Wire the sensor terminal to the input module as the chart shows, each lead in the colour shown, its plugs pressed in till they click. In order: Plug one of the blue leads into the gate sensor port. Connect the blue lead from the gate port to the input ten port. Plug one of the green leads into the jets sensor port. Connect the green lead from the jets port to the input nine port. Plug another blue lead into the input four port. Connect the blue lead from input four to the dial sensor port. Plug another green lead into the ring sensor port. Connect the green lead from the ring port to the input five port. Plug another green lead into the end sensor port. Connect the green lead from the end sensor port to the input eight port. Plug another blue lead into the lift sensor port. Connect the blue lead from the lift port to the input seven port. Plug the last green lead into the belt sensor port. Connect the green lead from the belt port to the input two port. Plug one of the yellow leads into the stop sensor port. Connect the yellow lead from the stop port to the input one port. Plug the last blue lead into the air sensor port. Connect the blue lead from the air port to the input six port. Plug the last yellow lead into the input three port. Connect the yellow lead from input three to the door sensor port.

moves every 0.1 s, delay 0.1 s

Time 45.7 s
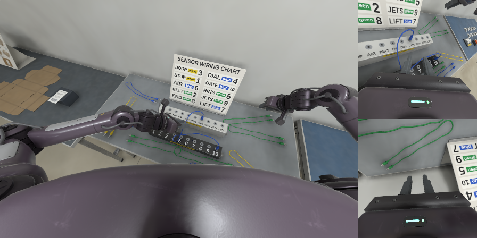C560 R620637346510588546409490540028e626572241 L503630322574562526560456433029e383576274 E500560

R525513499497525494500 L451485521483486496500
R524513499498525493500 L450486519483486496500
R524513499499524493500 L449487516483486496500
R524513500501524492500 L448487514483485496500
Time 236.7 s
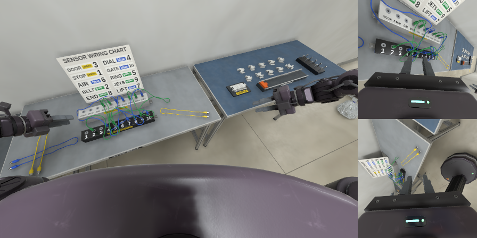C560 R589615333435573522553564445029e630548242 L380616320540575552570438535028e375520222 E500560

L539496519482504483500
L544498521482503485500
L547499522484503487500e486546536
L544499520487503490500
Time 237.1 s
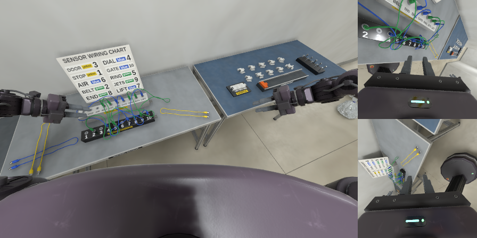C560 R589615333435573522553564445029e630548242 L397616328558575532559434548028e371528232 E500560

L537499515490502493500
L522500506
L507499500499500499500
hold
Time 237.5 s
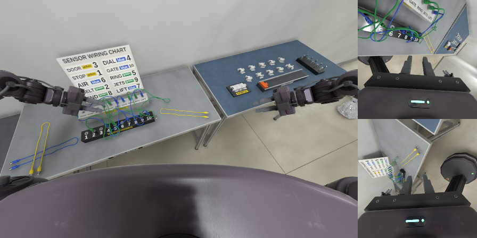C560 R589616332435573522554564445029e630548241 L410616333565573522554436554028e368547242 E500560

hold
L500500499
hold
B501503500
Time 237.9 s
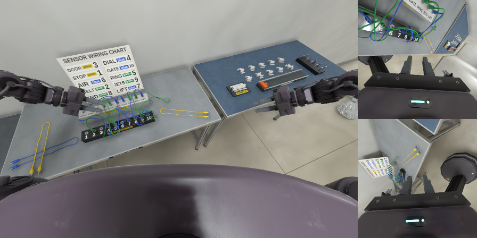C560 R589616332435573522553564445029e630548242 L410616334565572522554435554028e368547243 E500560

B503511500
B506522500
B509533500
B511543500
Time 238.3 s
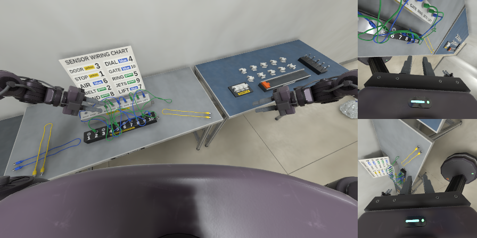C560 R588616333434572522553565445029e630548242 L409615334565573522554435554028e367547243 E500560

B513550501
B515554501
B516556501
B515556500
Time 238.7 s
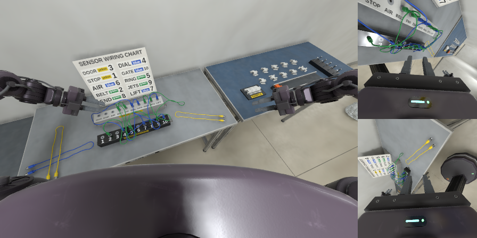C560 R589615333435573522554564445029e634548241 L410616334566572522553435554028e372548242 E500560

B514552500
B513547500
B511540500
B508530500
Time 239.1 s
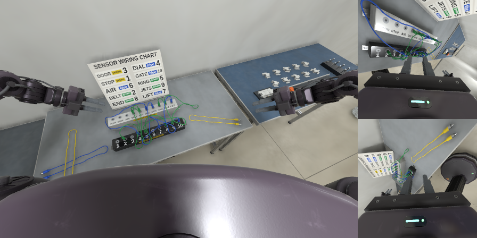C560 R589615332435573522554564445029e634548241 L410616333566572522553435554028e371547242 E500560

B505519501
B502508500
hold
hold
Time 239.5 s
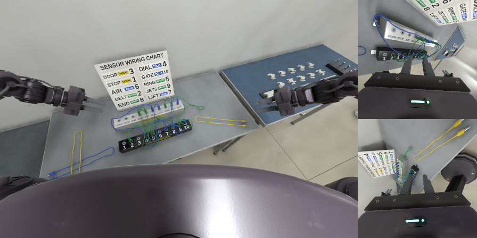C560 R590616332435573522554564445029e632548241 L411616333566572522554435554028e369547243 E500560

hold
hold
hold
hold
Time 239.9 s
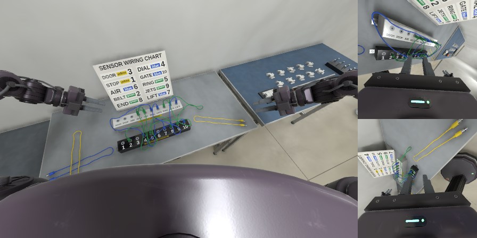C560 R589616332435573522553564445029e630548242 L410616334565572522554435554028e367547243 E500560

hold
hold
hold
L494497485499502502500
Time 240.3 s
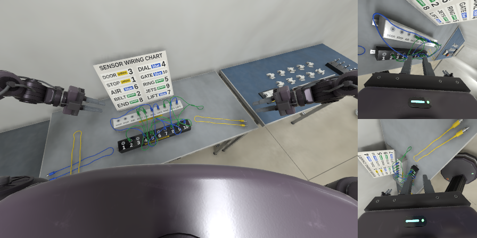C560 R589616332435573522553564445029e630548242 L410616334565572522554435554028e368547243 E500560

L486497472497503504500
L480504461495505507500
L477512453493508509500
L476517450492509510500
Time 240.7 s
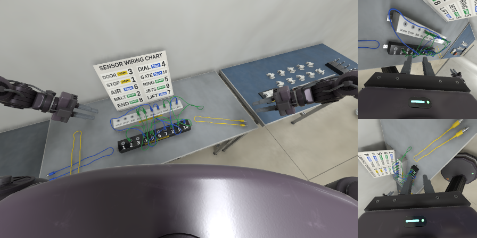C560 R589616332435573522553564445029e630548242 L403617321560579513562443554028e368538239 E500560

L476520452492509510500
L477521453492509510500
L476523452491509511500
L476524452491509510500
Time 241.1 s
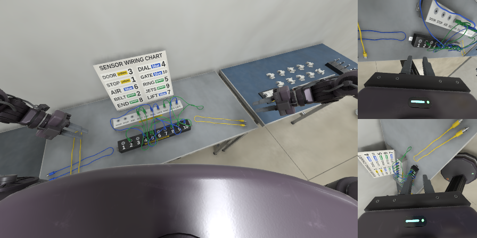C560 R589616332435573522553564445029e630548242 L391627297546589493579463550028e371527236 E500560

L477525453491509510500
L477525454492508510500
L477527455492508509500
L478529456491509509500
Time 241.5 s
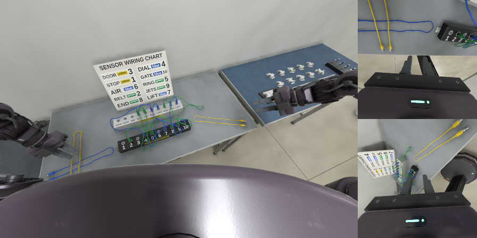C560 R589616332435573522553564445029e630548242 L380639277531592477589481542028e371525238 E500560

L478530457491509509500
L479532459492508508500
L481534462494506507500
L486534471496504505500
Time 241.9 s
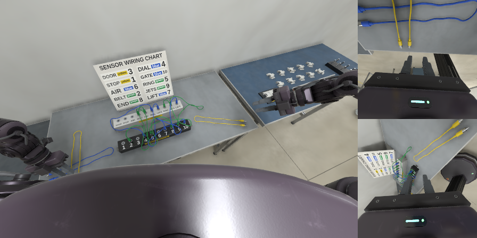C560 R589616332435573522553564445029e630548242 L372652261518591464594495534028e370529241 E500560

L491530481497503503500
L496517490
L499505497
hold
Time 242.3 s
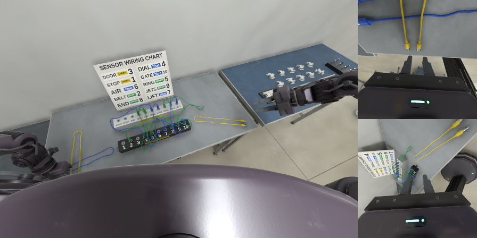C560 R589616333435573522554564445029e631548242 L368662254513590460595500530028e369537242 E500560

hold
hold
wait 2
L500499498
hold
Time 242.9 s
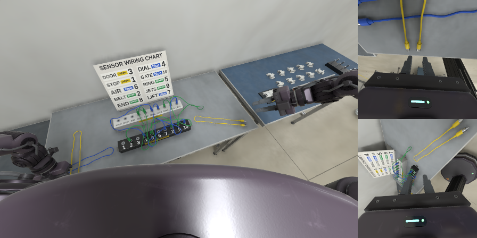C560 R589616333435573522553564445029e631548242 L368662255513591460595500531028e369537242 E500560

hold
hold
L501512501500499500496
L502524503
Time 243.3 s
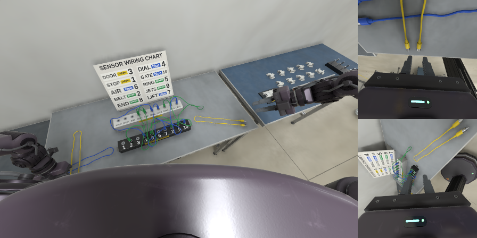C560 R589616333435573522553564445029e630548242 L368663255513591460595500531028e369537242 E500560

L502525502500499500500
L500520500
L500514499
L500509499
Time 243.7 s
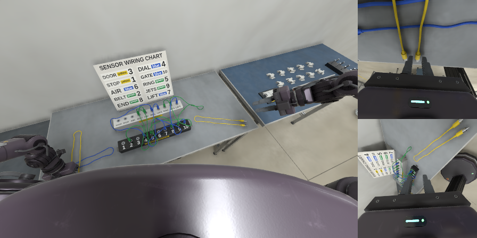C560 R589616332435573522554564445029e631548242 L369674255514590460595500532024e368549242 E500560

L501505499
hold
L500500500
L500500500500500500476
